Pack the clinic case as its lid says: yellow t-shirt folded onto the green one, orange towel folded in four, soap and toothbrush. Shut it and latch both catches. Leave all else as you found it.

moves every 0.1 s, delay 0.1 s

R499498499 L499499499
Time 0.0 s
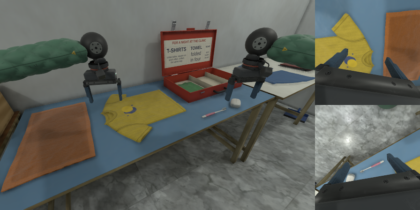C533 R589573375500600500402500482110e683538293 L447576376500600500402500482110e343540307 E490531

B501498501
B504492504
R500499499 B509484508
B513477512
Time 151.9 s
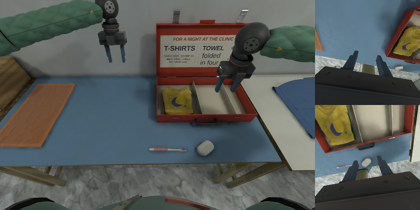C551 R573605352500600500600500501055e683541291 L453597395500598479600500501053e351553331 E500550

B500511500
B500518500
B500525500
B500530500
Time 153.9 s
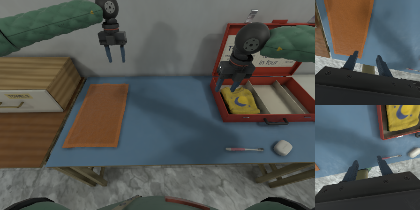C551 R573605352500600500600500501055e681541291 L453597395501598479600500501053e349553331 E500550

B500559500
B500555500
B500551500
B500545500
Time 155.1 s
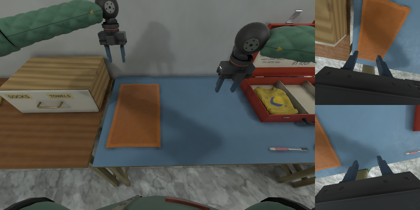C551 R573604352500600500600500501055e684541291 L453597395501598479600500501053e352553331 E500550

hold
hold
hold
hold
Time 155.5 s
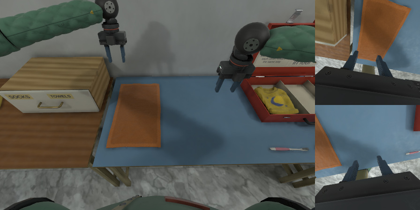C551 R573605352500600500600500501055e683541291 L453597395500598479600500501053e351553331 E500550

R493498498 L498499500501500500500
R489499496 L498499501502500500500
R483500495 L498499502503500500500
R477500494 L498499504503500500500
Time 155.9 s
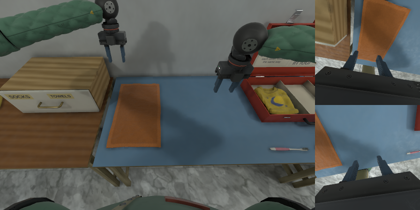C551 R570605352500600500600500501055e681541295 L453597396500598481600500501053e351553331 E500550

R470501492 L498500506504500500500
R465501491e478494534 L497501507505500500500
R459502489 L496502508506500500500
R454503488 L496502508507500500500
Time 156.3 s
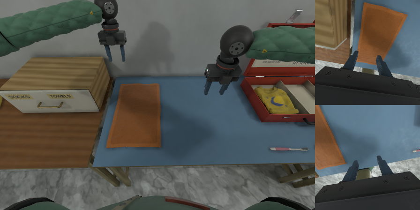C551 R557606349500600500600500501055e673538308 L452598399500599487600500501053e350553330 E500550

R452504488 L497503509508500500500
R452505488500500500497e461498545 L497504509508500499500
R453506488e460498543 L497505509507500500500
R453506488e459502541 L497506510507500500500
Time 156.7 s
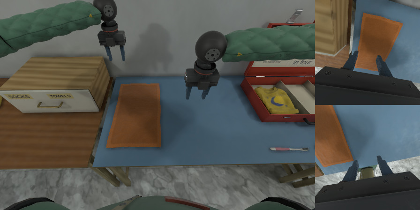C551 R539608344500600500600500501055e661537322 L451599403500600497600500501053e349554329 E500550

R456507488e459503537 L498507510506500500500
R458507489 L498508509506500500497
R458507489 L499508509507500500497
R459508490 L498508508506500500500
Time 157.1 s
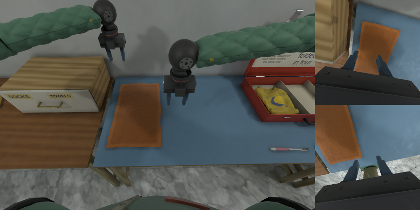C551 R517612339501600500600499501052e638537342 L450604408500600507600500501053e349556328 E500550

R461509490e459506526 L498509508505500500500
R463509490 L499510508505500500500
R464509491 L499510508505500500500
R465510491 L499511508505500500500
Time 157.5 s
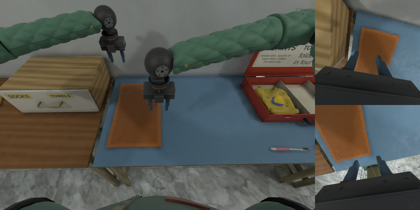C551 R500616335501600500600499501052e619539352 L449608412500599515600500501050e348558327 E500550

R466510492 L499512509505500500500
R467510492 L499511508504500500500
R469510492e465509513 L499511507503500500500
R470511493 L499513507503500500500
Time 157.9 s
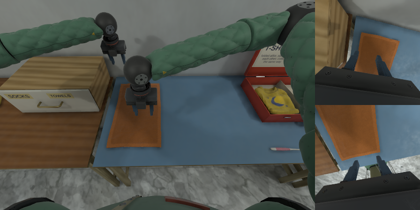C551 R486620332501600500600499501052e607542358 L448613416500598521600499501050e348560327 E500550

R471511493 L499513507503500500500
R472512493 L499514507503500501500
R474511495 L499513507
R475511495 L500513507501500500500
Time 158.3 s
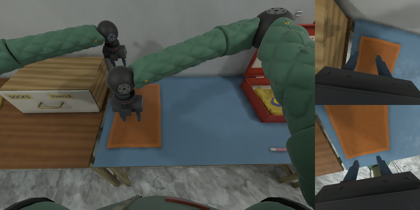C551 R472627329501600500600499501052e588548363 L447622420500597525600500501050e349564327 E500550

R476512495 L500513507
R478512495e475512504 L499513506501500500500
R479513496e476511504 L499515506
R479513496 L499517506e506507505
